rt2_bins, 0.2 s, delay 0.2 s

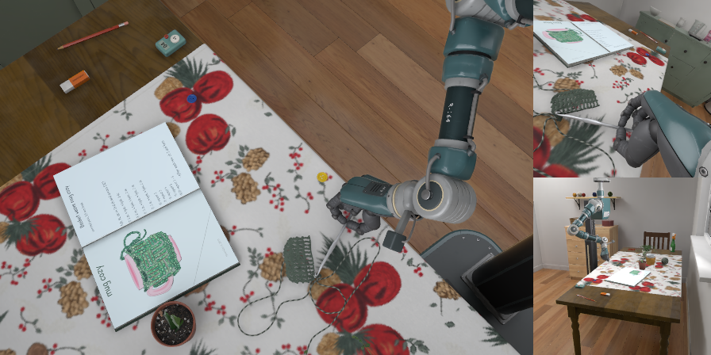R 271 -304 777, 28 4 -96, 24 -97 3, 0, tips 18 37 106, 20 52 109, 6 45 63, -10 43 56, -22 42 51. Camera 521 -145 1669, -19 -33 -92, -81 58 -4

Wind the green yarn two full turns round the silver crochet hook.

0 129 128 128 128 128 128 255 128 128 128 128 128 128 128 128 128 128 128 128 128 128 128
